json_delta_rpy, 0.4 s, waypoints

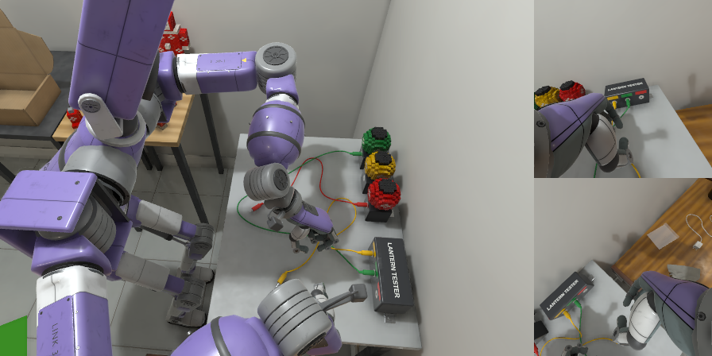R 508 -253 201, 9 73 -68, 30 -67 -68, 9, tips 18 29 106, 18 64 107, 7 43 74, -10 40 66. L 494 -117 109, -1 -34 -94, -97 -22 9, 9, tips 17 -30 106, 18 -64 108, 6 -43 74, -10 -40 66. Base. Camera 430 -422 823, -6 58 -81, 100 8 -2

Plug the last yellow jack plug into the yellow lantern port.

{"right": {"position": {"x": 0.1, "y": 0.1, "z": 0.0}, "thumb": {"thumb_x": 0.0, "thumb_y": 0.1, "thumb_z": 0.0}, "index": {"index_x": 0.0, "index_y": -0.2, "index_z": -0.1}, "middle": {"middle_x": 0.0, "middle_y": 0.0, "middle_z": 0.1}, "ring": {"ring_x": 0.0, "ring_y": 0.0, "ring_z": 0.1}}, "left": {"position": {"x": -35.2, "y": -13.9, "z": -5.0}, "rotation": {"roll": 0.6, "pitch": -3.1, "yaw": -33.0}, "thumb": {"thumb_x": -0.4, "thumb_y": 0.2, "thumb_z": 0.0}, "index": {"index_x": -0.5, "index_y": 0.2, "index_z": -0.2}, "middle": {"middle_x": -0.3, "middle_y": -0.4, "middle_z": -0.3}, "ring": {"ring_x": 0.0, "ring_y": -0.1, "ring_z": -0.2}}, "base": {"forward": -0.1, "left": 0.0, "turn_left": 0.0}}
